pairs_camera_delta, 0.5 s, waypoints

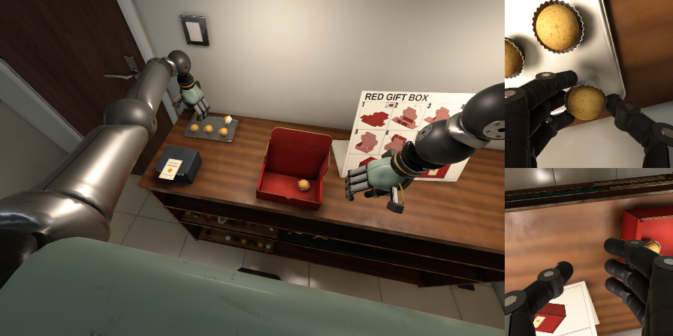R 302 66 527, -11 47 87, -97 -24 0, 31, tips 0 -25 145, 23 24 147, 0 24 147, -23 24 147. L -245 -247 851, 2 48 88, -83 -48 28, 36, tips 0 25 144, 23 -20 145, 0 -28 147, -23 -21 146. Base. Head 11 55. Camera 605, 0 -57 -82

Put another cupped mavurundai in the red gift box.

R: position x=+0 y=+0 z=+0 grip=+1 thumb thumb_x=+0 thumb_y=+0 thumb_z=+0 index index_x=+0 index_y=+1 index_z=+0 middle middle_x=+0 middle_y=+0 middle_z=+0 ring ring_x=+0 ring_y=+0 ring_z=+0 | L: position x=+0 y=-17 z=-25 rotation rx=-0.1 ry=+0.0 rz=-0.1 grip=-15 thumb thumb_x=+0 thumb_y=-5 thumb_z=-1 index index_x=+0 index_y=+0 index_z=+0 middle middle_x=+0 middle_y=+9 middle_z=-2 ring ring_x=+0 ring_y=-1 ring_z=+0 | base forward=+0 left=+0 turn_left=+0.0 | head pan=-0.1 tilt=-0.1
